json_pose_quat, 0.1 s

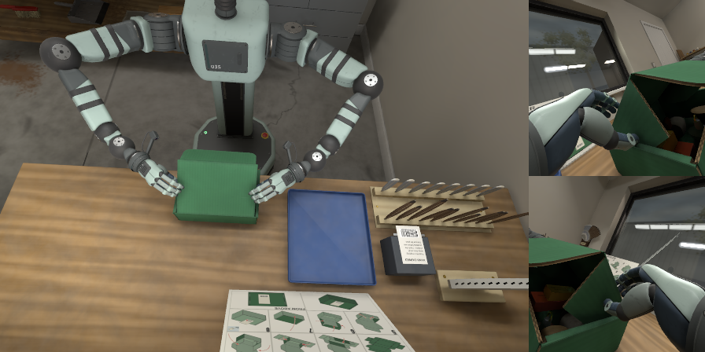R 554 -115 934, 24 77 -59, 67 31 67, 24, tips 13 27 102, 18 64 105, 4 63 104, -10 65 102. L 562 117 933, 21 -78 -59, -65 34 -68, 53, tips 14 -7 105, 18 -72 105, 4 -73 105, -11 -73 102. Base. Camera 855 89 1687, -41 6 -91, -1 100 7
{"right": {"position": [0.554, -0.115, 0.934], "rotation": [0.064, -0.380, -0.807, -0.447], "gripper": 0.024, "thumb": [0.013, 0.027, 0.102], "index": [0.018, 0.064, 0.105], "middle": [0.004, 0.063, 0.104], "ring": [-0.010, 0.065, 0.102]}, "left": {"position": [0.562, 0.117, 0.933], "rotation": [0.069, 0.363, -0.815, 0.446], "gripper": 0.053, "thumb": [0.014, -0.007, 0.105], "index": [0.018, -0.072, 0.105], "middle": [0.004, -0.073, 0.105], "ring": [-0.011, -0.073, 0.102]}, "base": [0.000, 0.000, 0.000]}

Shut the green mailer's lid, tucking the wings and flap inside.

{"right": {"position": [0.555, -0.115, 0.931], "rotation": [0.066, -0.382, -0.808, -0.444], "gripper": 0.027, "thumb": [0.013, 0.021, 0.103], "index": [0.017, 0.062, 0.105], "middle": [0.004, 0.061, 0.104], "ring": [-0.010, 0.059, 0.102]}, "left": {"position": [0.562, 0.117, 0.932], "rotation": [0.071, 0.364, -0.815, 0.445], "gripper": 0.054, "thumb": [0.013, -0.007, 0.105], "middle": [0.004, -0.072, 0.105], "ring": [-0.010, -0.072, 0.102]}}
